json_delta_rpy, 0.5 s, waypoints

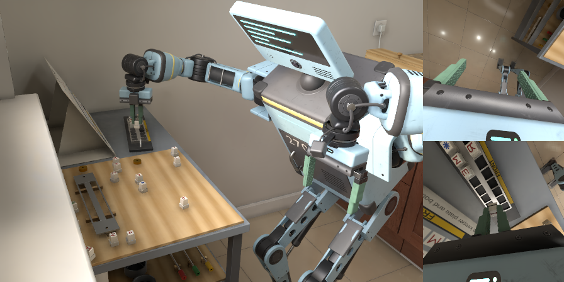R 450 -542 84, 1 1 -100, -79 61 0, 15. L 421 323 229, 0 0 -100, 0 -100 0, 110. Base. Camera 1058 786 697, -52 -73 -43, -82 57 3

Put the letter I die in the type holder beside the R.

{"right": {"position": {"x": -49.6, "y": -72.9, "z": -15.7}, "rotation": {"roll": -0.5, "pitch": 0.2, "yaw": 16.5}, "grip": 0.00}, "left": {"position": {"x": 0.0, "y": 0.1, "z": 0.2}}, "base": {"forward": 0.0, "left": -0.2, "turn_left": 0.0}}
